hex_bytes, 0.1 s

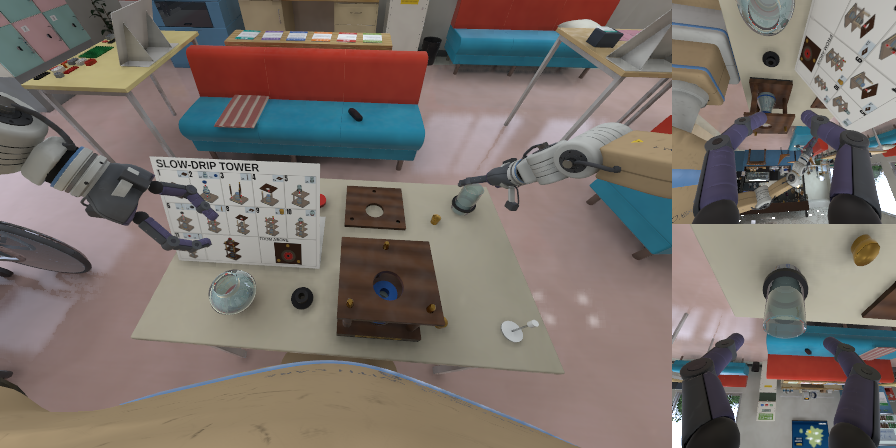R 433 498 504, 1 82 58, -100 0 3, 94, tips 0 -56 146, 0 55 147. L -227 334 234, 57 82 6, -10 0 100, 40, tips 0 28 146, 0 -28 147. Base. Head 4 54. Camera 633, 0 81 58, 100 0 0

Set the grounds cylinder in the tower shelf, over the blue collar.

831802884800800800565800800800800800800800800800800800800AEC800800800800800800800800800800800
